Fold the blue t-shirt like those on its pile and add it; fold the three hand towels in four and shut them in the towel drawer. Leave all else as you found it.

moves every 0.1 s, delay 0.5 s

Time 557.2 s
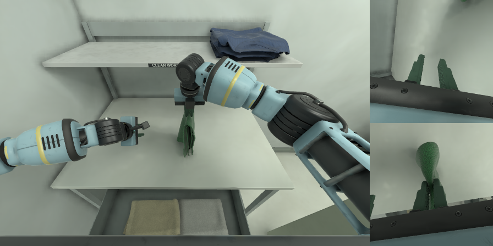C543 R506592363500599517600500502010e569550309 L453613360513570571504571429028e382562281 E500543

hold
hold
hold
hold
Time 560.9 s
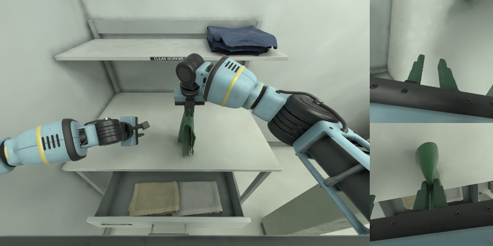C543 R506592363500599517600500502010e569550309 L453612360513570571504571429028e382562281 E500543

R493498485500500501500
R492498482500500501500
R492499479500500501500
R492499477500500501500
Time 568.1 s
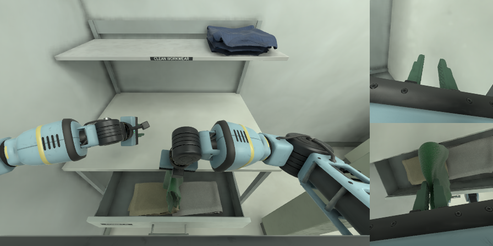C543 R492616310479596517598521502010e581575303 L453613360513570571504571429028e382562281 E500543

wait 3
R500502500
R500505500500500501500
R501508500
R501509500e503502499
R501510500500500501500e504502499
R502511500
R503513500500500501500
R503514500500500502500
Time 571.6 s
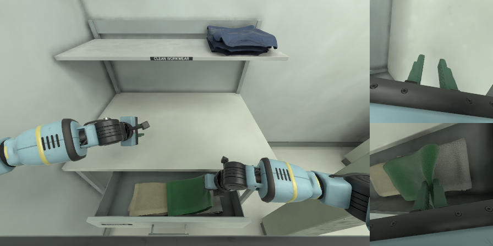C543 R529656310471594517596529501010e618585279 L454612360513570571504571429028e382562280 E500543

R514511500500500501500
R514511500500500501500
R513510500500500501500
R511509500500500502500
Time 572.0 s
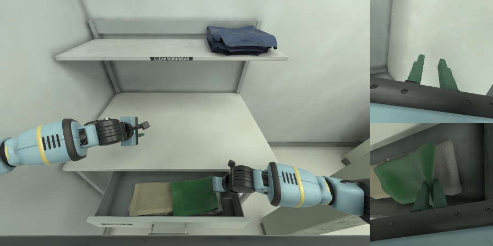C543 R536662311470594517595531501010e622585276 L453613360513570570504571429028e382562281 E500543

R510507500
R510507500
R508506500
R506505500500500501500
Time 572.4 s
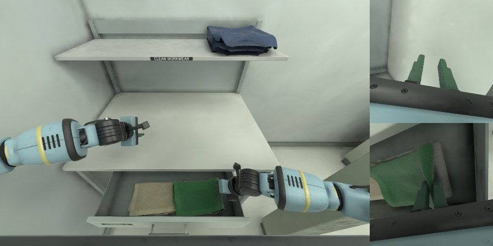C543 R542667311468593517595532501010e625585272 L454613360513570571504571429028e382562281 E500543

R505504500
R505504500
hold
hold
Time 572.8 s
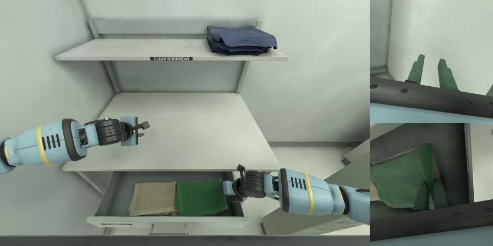C543 R547671311467593517594534501010e627584269 L453613360513570571504571429028e382562281 E500543

hold
hold
R500499500500500500512
R500499500500500500521
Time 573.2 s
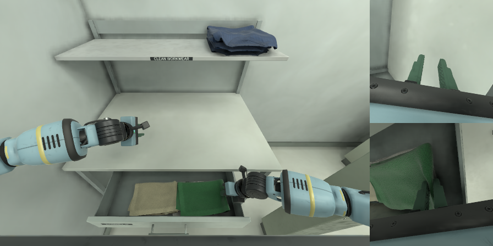C543 R549672311466592517594535501010e628584269 L453613360513570571504571429028e382562281 E500543

hold
R500499500
hold
R500499500
R501496499
R503493498
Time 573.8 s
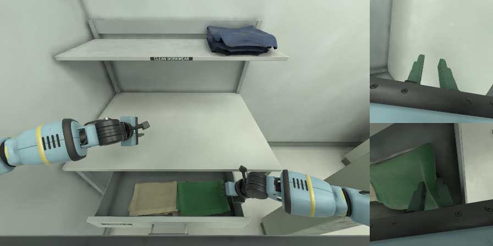C543 R549672311466592517594534501031e628584268 L453613360513570571504571429028e382562281 E500543

R505489497
R506485496
R506482496e510487497
R506480497e510485498
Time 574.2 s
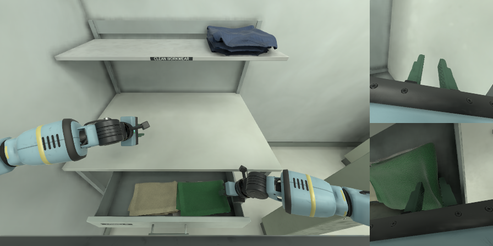C543 R549671311466592517594534501031e629584268 L453613360513570571504571429028e382562281 E500543

R506476500
R506473502500500499500
R505471503500500498500
R504469505500499498500
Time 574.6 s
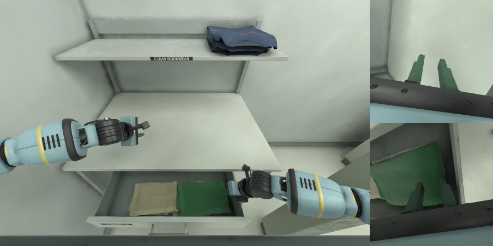C543 R551666310466592517594534501031e632580266 L454613360513570571504571429028e382562281 E500543

R503469507499499498500
R502469508499500498500
R501469509
R501470510500500498500
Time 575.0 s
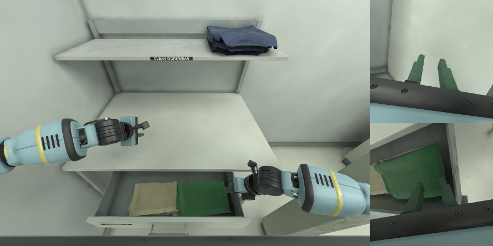C543 R554654310467593517594533501031e636573265 L453612360513570571504571429028e382562280 E500543

R501473512
R500474513500500498500e499488508
R500477512e498488509
R500480512500500499500
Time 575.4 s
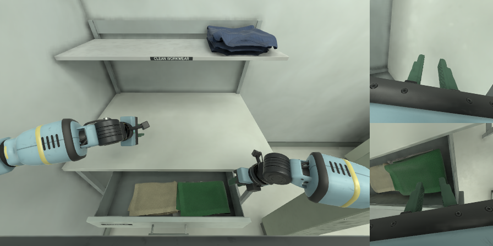C543 R555640313470594517595531502031e638567266 L453612360513570571504571429028e382562280 E500543

R500483511500500499500
R500485510500500499500
R500489507500500499500
R500492506
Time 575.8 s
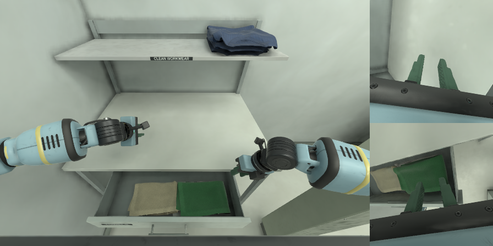C543 R556630317472594517596528502031e637564269 L453612360513570571504571429028e382562280 E500543

R500496503
hold
R500500500
hold
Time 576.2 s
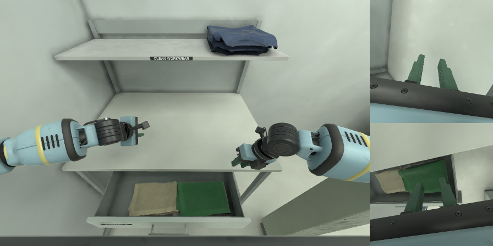C543 R556621322474595517596526502031e636560272 L454612360513570571504571429028e382562280 E500543

hold
L501501496
L502502492499500500500
L503503489498500501500
L503503487498500501500
L504504483498500501500
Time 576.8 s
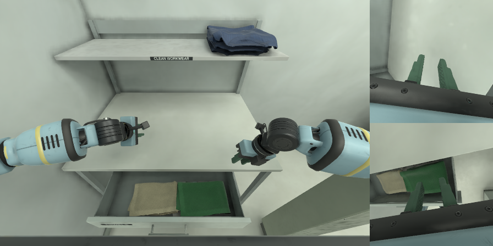C543 R556619324474595517597526502031e636560272 L453612360513570571504571429028e382562280 E500543

L505505481497499501500
L506506479497499500500
L507508476496500501500
L507509474496500501500
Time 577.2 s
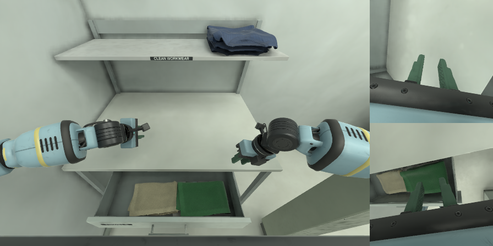C543 R556619324474595517597526502031e636560272 L455613356513571569503570428028e381562280 E500543

L508509473496500501500
L508510470496499501500e503503501
L509512469495499501500
L510513468495500502500
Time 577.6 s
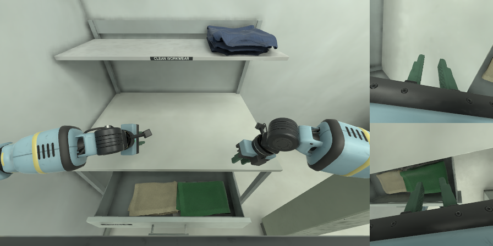C543 R556619324474595517597526502031e636560272 L457615348512573567503567426028e381563279 E500543

L511514467495500502500
L511514467495499501500
L511515465494499501500
L512516465494499502500
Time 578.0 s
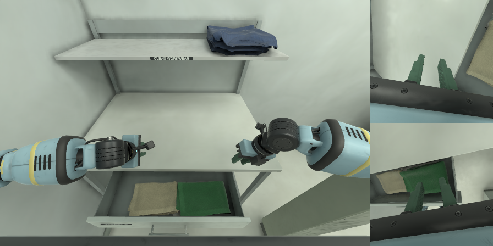C543 R556619324474595517597526502031e636560272 L460619336510578562503562422028e382565279 E500543

L512516466494500502500e514514507
L512517466494500502500e515514506
L513517465494499501500e517518504
L514518465494499501500e519521503
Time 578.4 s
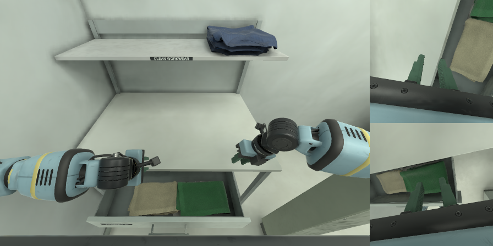C543 R556620324474595517597526502031e635560273 L465626320508583555502555417028e386572281 E500543

L514519466494500502500e520523502
L514519467495500502500e521522501
L513519469495499501500
L512520471495499501500
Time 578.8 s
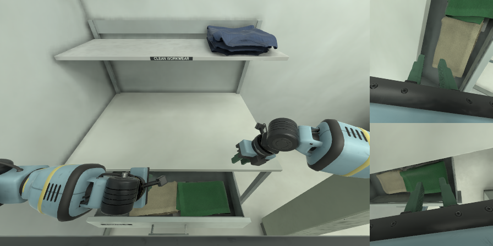C543 R556619324474595517597526502031e636560272 L471633304505588548501548412028e392579283 E500543

L511521474495500501500
L509521478495500501500
L507520481496499501500
L505520484
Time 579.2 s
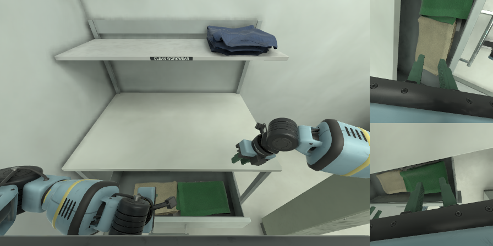C543 R556619324474595517597526502031e635560273 L477641289503591541501541409028e401589283 E500543

L505520487499500501500
L504520489
L503519491499500500500e504507496
L502516493
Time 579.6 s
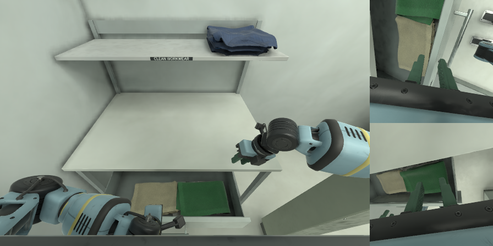C543 R556620324474595517597526502031e635560273 L482650278501594534501534406028e407597281 E500543

L502514494499500500500
L501512495
L501509497
hold
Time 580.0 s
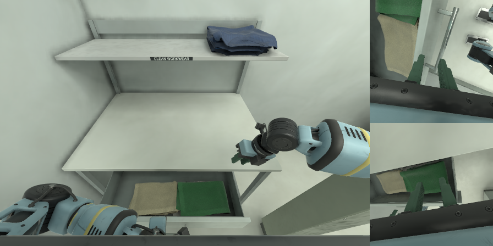C543 R556620324474595517597526502031e635560273 L483659273499595532501532405028e410602278 E500543

L500501499
hold
hold
L500503501
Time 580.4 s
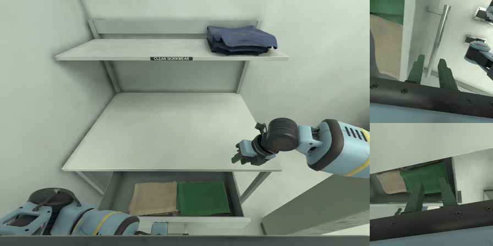C543 R556619324474595517597526502031e635560273 L484665270499595531501531405028e411604276 E500543

L500507503
L500512504499500500500
L500515505
L500515506
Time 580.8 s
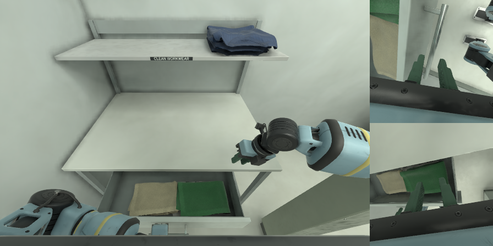C543 R556619324474595517597526502031e636560273 L484666270500595531501531405028e411604276 E500543

L500515506
L500512504
L500508503
L500504502
